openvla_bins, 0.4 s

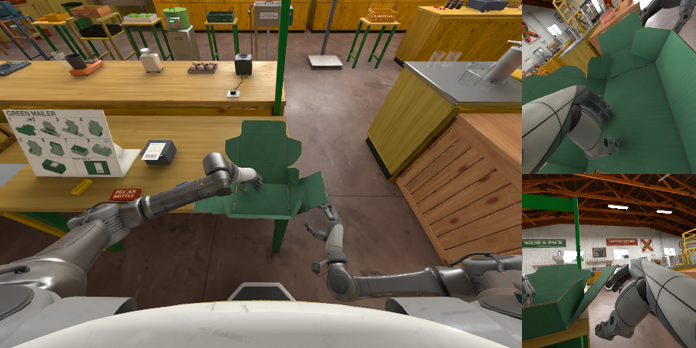R 201 161 665, -39 -31 87, 52 -85 -7, 69, tips 12 8 134, 25 93 136, 7 93 135, -11 94 131. L -47 72 767, 1 62 79, -89 37 -28, 40, tips 15 -26 133, 24 -83 135, 6 -81 135, -11 -82 131. Base. Head 0 51. Camera 1463, 0 -62 -78

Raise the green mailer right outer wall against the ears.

97 113 102 104 129 104 170 128 128 128 128 129 128 128 128 128 128 128 128 128 128 128 128 128 128 109 128 128 128 128 128 128 128 128 128 128 128 128 128 128 128 128 128
